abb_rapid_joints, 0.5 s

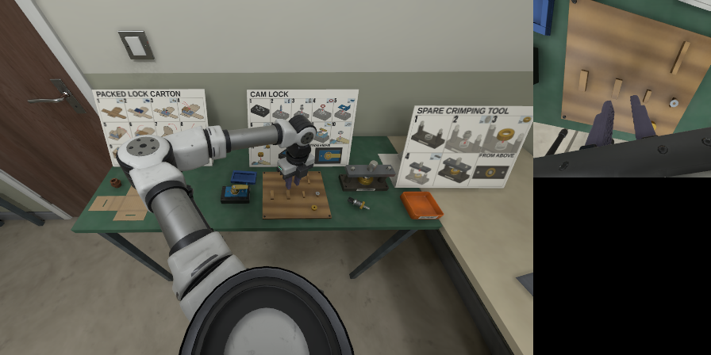R joints -44 94 97 113 88 83 -96, 686 -92 78, -1 0 -100, 48 -88 -1, 24. Torso joints 646. Base. Head 0 50. Camera 247 0 633, 64 0 -77, 0 -100 0
MoveAbsJ [-44.2,94.3,96.6,112.5,88.0,82.6,-96.4], vmax, fine, tool0;
g_MoveTo 24.4;
Set_torso [645.7];
Set_base [0.0,0.0,0.0];
Set_head [-0.1,50.0];

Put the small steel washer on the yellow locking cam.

MoveAbsJ [-29.5,90.4,98.7,105.8,91.8,81.9,-77.0], vmax, fine, tool0;
Set_torso [648.7];
Set_base [0.1,0.0,0.0];
